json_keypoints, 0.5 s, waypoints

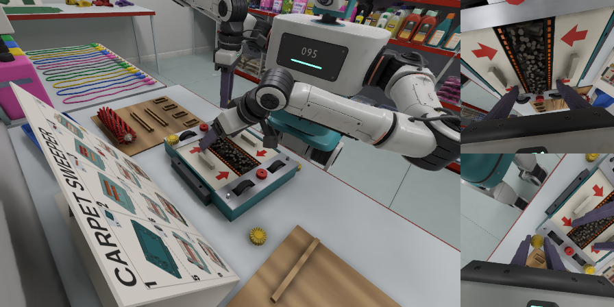R 317 -166 103, 1 0 -100, 91 42 1, 34. L 444 -79 62, -10 -58 -81, 99 -17 0, 100. Base. Camera 821 239 428, -62 -45 -65, -64 77 8
{"right": {"points": [315.9, -166.4, 223.4, 291.8, -177.6, 103.3, 341.2, -155.0, 103.6]}, "left": {"points": [456.2, -9.0, 158.5, 503.6, -88.9, 61.6, 385.1, -68.6, 61.5]}, "base": [0.0, 0.0, 0.000]}

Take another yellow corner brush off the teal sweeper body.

{"right": {"points": [311.3, -197.6, 185.9, 301.1, -196.6, 65.9, 320.9, -199.8, 65.9]}, "left": {"points": [455.6, -11.2, 144.1, 503.6, -89.2, 46.0, 385.0, -68.9, 45.6]}}
